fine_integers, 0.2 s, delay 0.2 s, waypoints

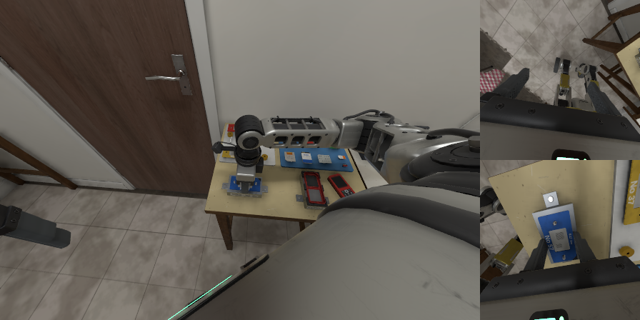R 331 -188 37, 0 1 -100, 82 -58 -1, 49. L 273 205 252, 0 0 -100, 0 -100 0, 110. Base. Head -30 51. Camera 106 -38 484, 55 -31 -78, -50 -87 0
33091,-18772,3671,-27764,-14388,-65,4910,27263,20487,25233,31411,4,8,11000,0,0,0,-5228,8898

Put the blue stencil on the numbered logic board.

33111,-18782,3508,-27805,-14293,-21,6010,27298,20509,25246,31412,3,2,11000,-44,8,-4,-5119,8851
